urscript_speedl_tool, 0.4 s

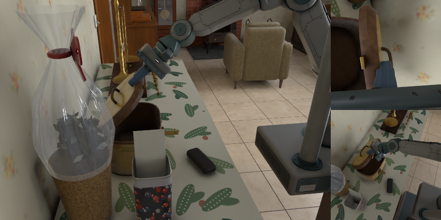R -114 351 884, -74 65 -18, -66 -75 -4, 0. Camera 1561, -1 46 89, 100 2 0

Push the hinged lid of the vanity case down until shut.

speedl(in_tool([-0.004, -0.182, 0.018, 0.09, 0.00, 0.02]), a=5)
rq_move(254)
